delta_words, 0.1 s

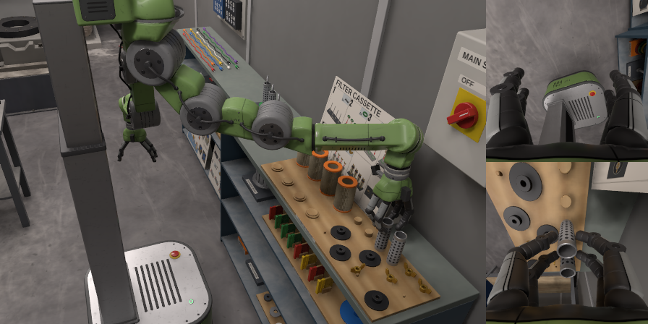R 403 762 836, 4 99 -11, 93 0 36, 27, tips 18 -22 146, 18 21 146, -18 22 147, -18 -21 147. L -424 1046 1538, 0 100 0, 100 0 0, 126, tips 18 74 147, 18 -74 147, -18 -74 147, -18 74 147. Base. Camera 1622, 2 57 82, 100 -3 0

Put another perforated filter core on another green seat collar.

R right 0 close 8t500502500i500498500m500497499r500502500 L right 0 B500500500
